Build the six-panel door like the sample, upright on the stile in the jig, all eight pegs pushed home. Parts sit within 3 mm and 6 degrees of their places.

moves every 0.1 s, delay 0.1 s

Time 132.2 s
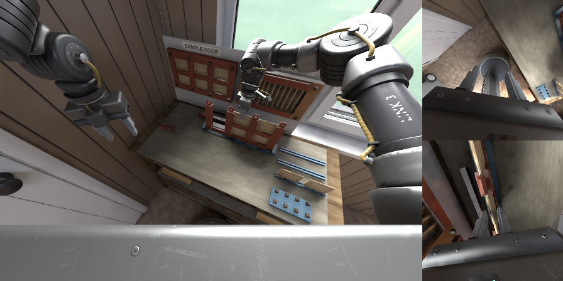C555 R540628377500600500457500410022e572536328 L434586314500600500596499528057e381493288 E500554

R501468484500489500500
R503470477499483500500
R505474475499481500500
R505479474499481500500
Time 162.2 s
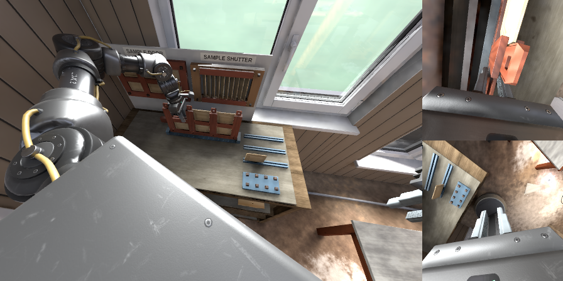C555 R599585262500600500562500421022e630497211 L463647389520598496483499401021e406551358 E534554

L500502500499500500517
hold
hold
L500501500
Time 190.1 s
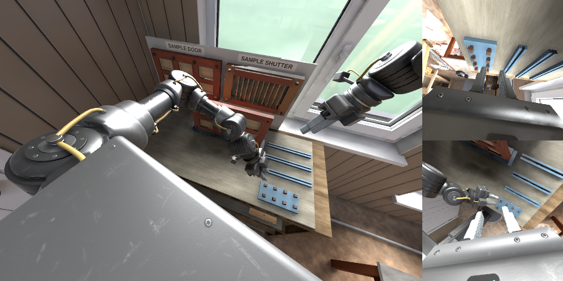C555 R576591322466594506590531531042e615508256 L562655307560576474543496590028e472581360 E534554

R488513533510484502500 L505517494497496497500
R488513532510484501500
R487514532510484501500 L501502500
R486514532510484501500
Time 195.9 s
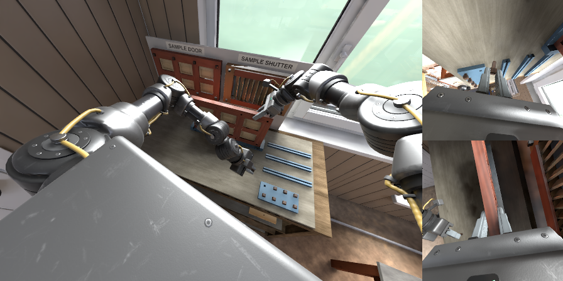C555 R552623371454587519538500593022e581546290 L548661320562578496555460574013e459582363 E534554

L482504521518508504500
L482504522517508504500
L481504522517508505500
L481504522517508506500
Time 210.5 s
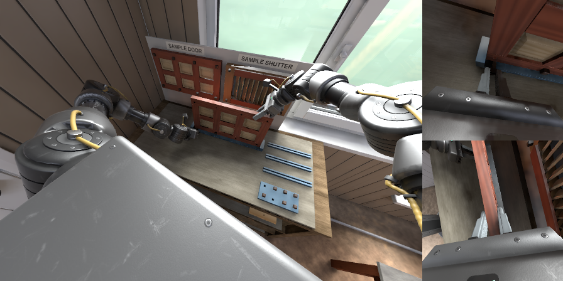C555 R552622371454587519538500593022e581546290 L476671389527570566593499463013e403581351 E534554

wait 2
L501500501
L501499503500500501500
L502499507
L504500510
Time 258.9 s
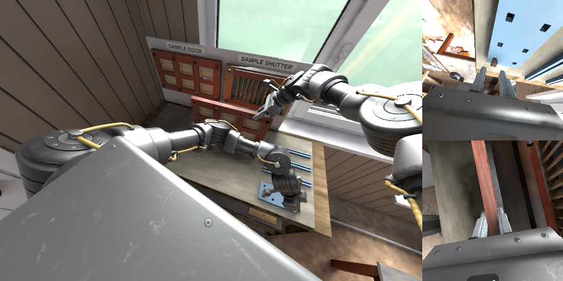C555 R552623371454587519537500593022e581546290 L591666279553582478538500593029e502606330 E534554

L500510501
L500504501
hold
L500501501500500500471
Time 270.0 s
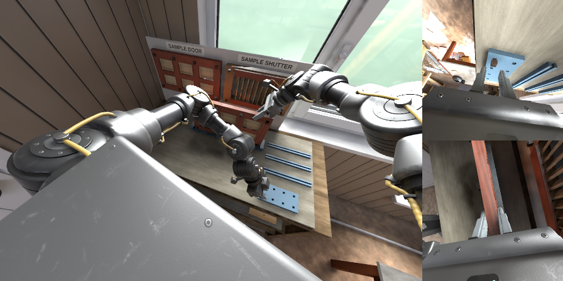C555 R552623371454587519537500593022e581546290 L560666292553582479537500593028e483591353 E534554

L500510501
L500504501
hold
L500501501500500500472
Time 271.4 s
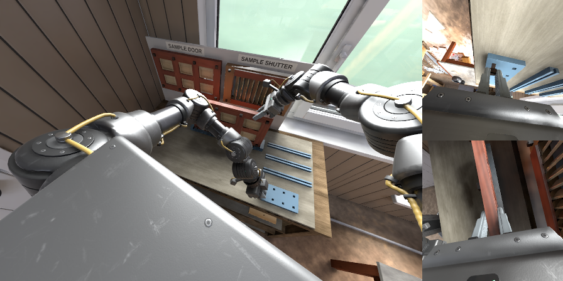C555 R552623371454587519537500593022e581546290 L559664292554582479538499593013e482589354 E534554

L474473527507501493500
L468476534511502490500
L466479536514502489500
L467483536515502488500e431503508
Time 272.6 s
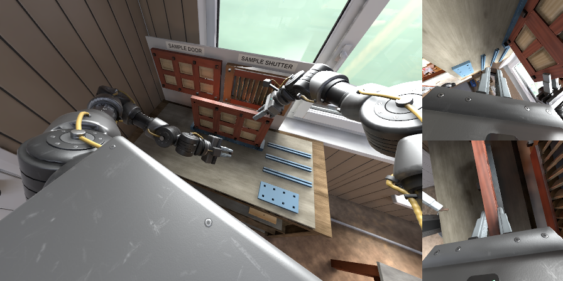C555 R553623371454586519537500593022e581546290 L521641333583554516529434570013e410587353 E534554

L466487539519498491500e460487479
L465486539519497492500
L465486540519497493500
L466487540518497493500
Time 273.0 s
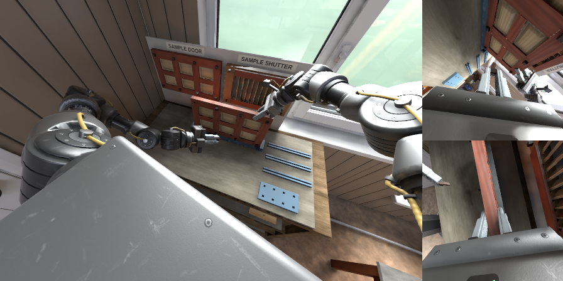C555 R552623371454586519537500593022e581546290 L506635349587537531518415550013e393582344 E534554

L466488539518496494500
L466487539519495494500
L466486540519495494500
L467487541518494495500
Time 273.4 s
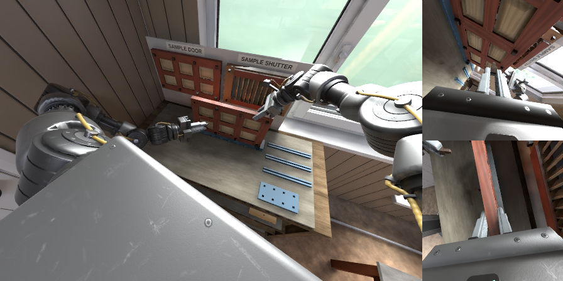C555 R552623371454586519537500593022e581546290 L492629366588519544508404526013e384576339 E534554

L469488540517494495500
L473490538514494496500
L477491535510495498500
L485494530506497499500
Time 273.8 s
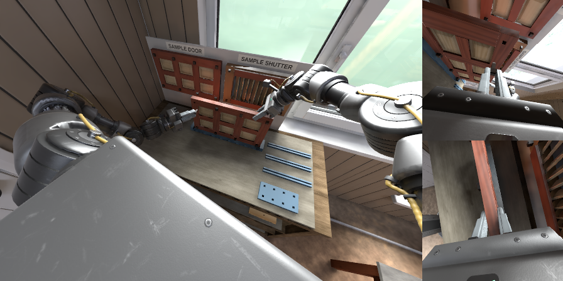C555 R552623371454586519537500593022e581546290 L479624382585503553501400504013e382575337 E534554

L492496523
L498499513
hold
hold
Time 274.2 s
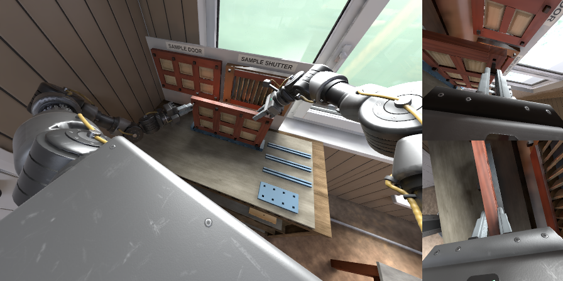C555 R552623371453586519537500593022e581546290 L476623390584500554500400500013e382574337 E534554

hold
hold
hold
L501502501
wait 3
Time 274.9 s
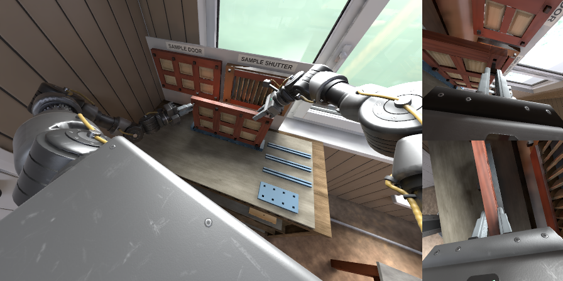C555 R552623371454586519537500593022e581546290 L476623390584500554500400500013e382575337 E534554

L501501502
L501500504
L502500507
L504500509
L505501510e506501506
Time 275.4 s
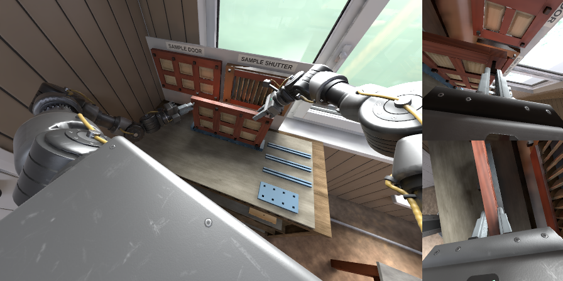C555 R552623371454586519537500593022e581546290 L476623391584500554500400500013e382575337 E534554

L504501511
L504501511
L505501511500499500500
L506501513
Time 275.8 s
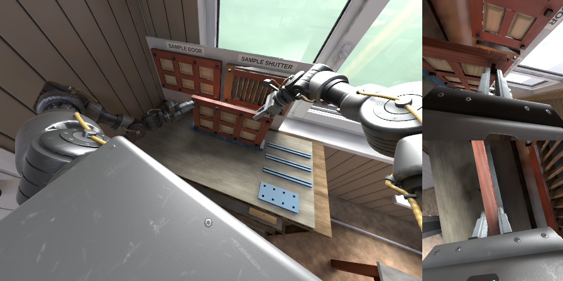C555 R553623371454586519539500592022e581546290 L478622395584500554500400500013e384575339 E534554

L505501513
L504501510
hold
L502501504
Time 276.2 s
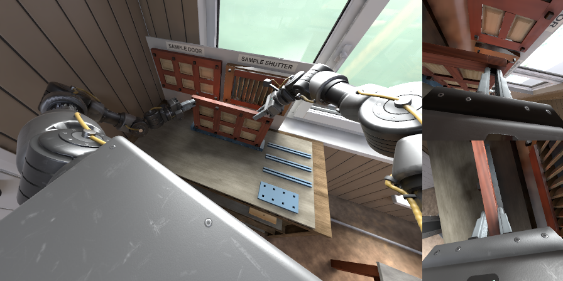C555 R553623371454586519539500592022e581546290 L479622397584499554499400500013e385576340 E534554

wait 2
L503501505
L503501506
L503501507
hold
L503501506
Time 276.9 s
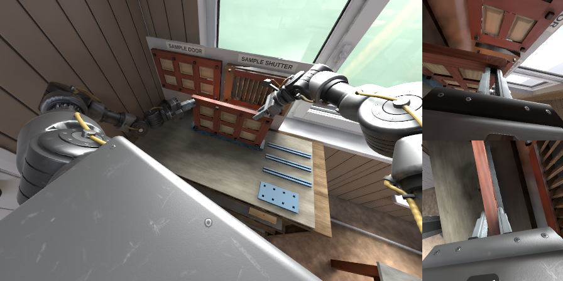C555 R553623371454586519539501592022e581547290 L479622398584500554500400500013e386576341 E534554

hold
L503501505
L501501501
L499501497500499500510
L500501497500500500506
L501501499500500500500
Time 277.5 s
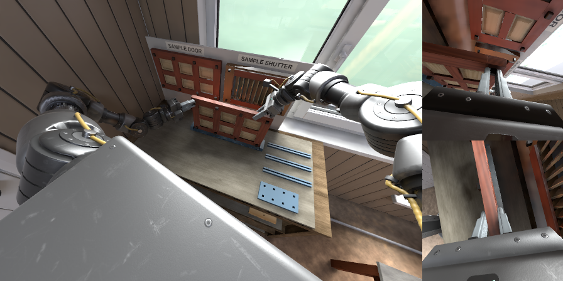C555 R552623371454586519538500592022e581546290 L478622397584499555500400500013e385576340 E534554

hold
L500501501
R500504499 L497501499
R500501499499500500522 L494501497
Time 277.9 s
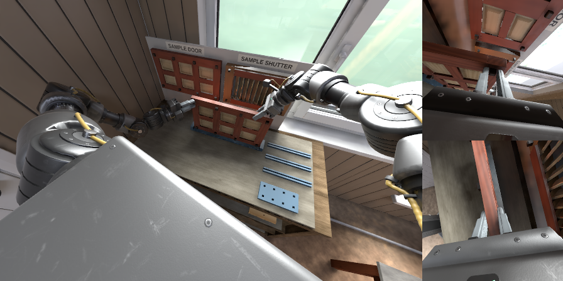C555 R552623371453586519538500593022e581546290 L478622396584499554499400500019e385576340 E534554

L495501497
hold
hold
R501498499 L499500498
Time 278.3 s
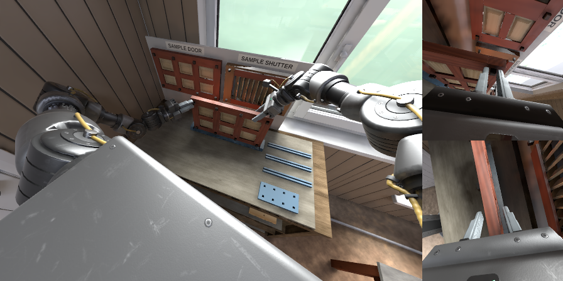C555 R552623370453587518538501593044e581546289 L477623395584499555500400500019e384575338 E534554

R505490498 L493500494
R511480496 L485499489
R515471493 L479494482
R515468489 L478489478
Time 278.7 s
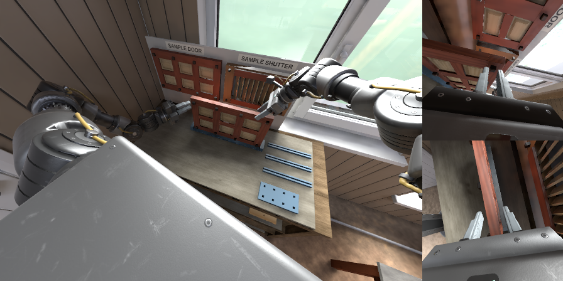C555 R555618369454587518538501593044e583542288 L472622392584500555500400500019e382574337 E534554

R513466485 L480487477
R509468482 L483487479
R506474483 L487488483
R503481486 L491491487
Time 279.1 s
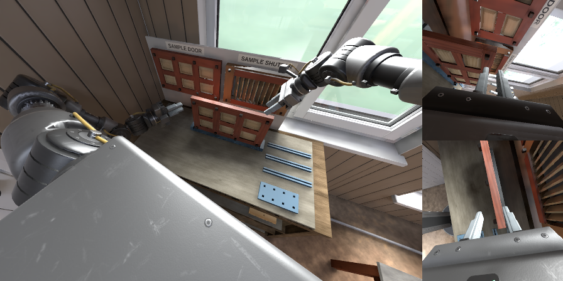C555 R559604363454587519538500592044e591529283 L464617383584500555500400500019e376566333 E534554

R501490492 L495494494
hold
hold
hold
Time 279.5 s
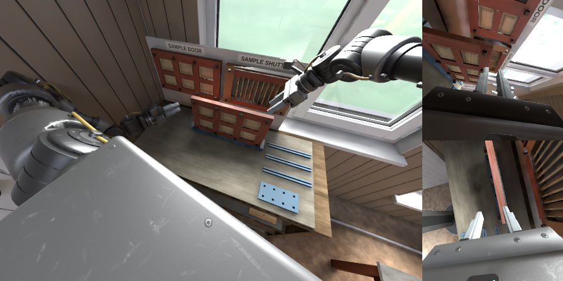C555 R560600360454587518538501593044e594524279 L462615381584500555500400500019e374563331 E534554

hold
L500500499
L500500498
L500500498
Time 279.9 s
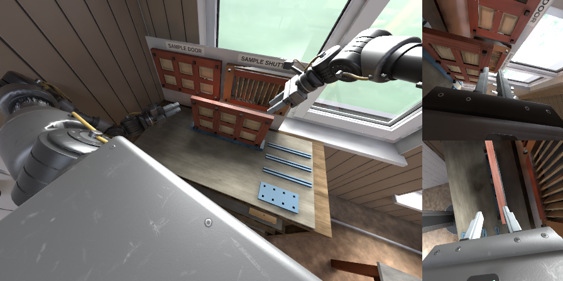C555 R560600360453587518538501593044e594524280 L462615381584499555500400500019e374563331 E534554

hold
L499499499
hold
hold
hold
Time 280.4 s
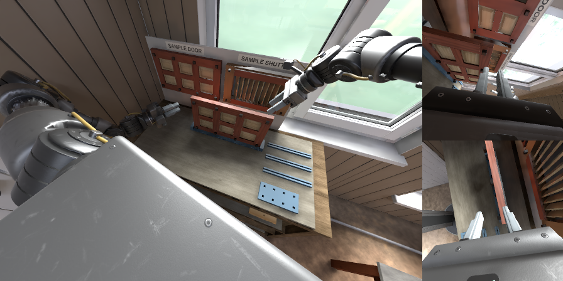C555 R560600360453587518538501593044e594524280 L462615380584499555500400500019e374563330 E534554

hold
hold
hold
hold
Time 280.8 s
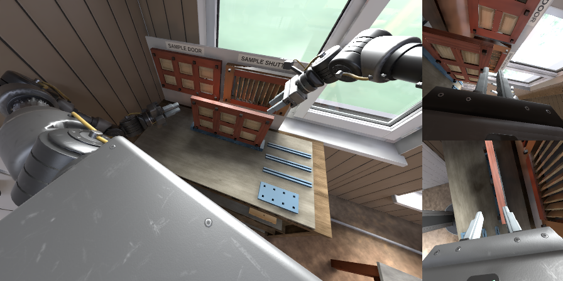C555 R560600360453587518538501593044e594524279 L462615380584499555500400500019e374563330 E534554

hold
hold
hold
hold
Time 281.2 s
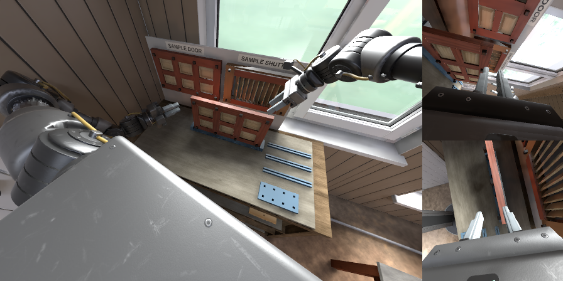C555 R560600360453587518538501593044e594524280 L462615380584499555500400500019e374563330 E534554

done
